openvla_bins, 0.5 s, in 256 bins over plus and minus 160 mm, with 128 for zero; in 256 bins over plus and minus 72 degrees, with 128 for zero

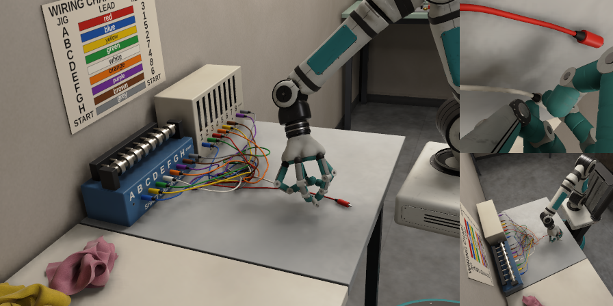R 195 106 1195, 20 98 -9, 16 -13 -98, 19, tips 0 28 100, 26 -8 108, 12 6 142, -10 4 141, -26 -9 108. Camera 666, -8 -90 -43

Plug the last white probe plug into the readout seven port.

148 139 72 126 135 131 6 128 128 128 128 128 128 128 128 128 128 128 128 128 128 128
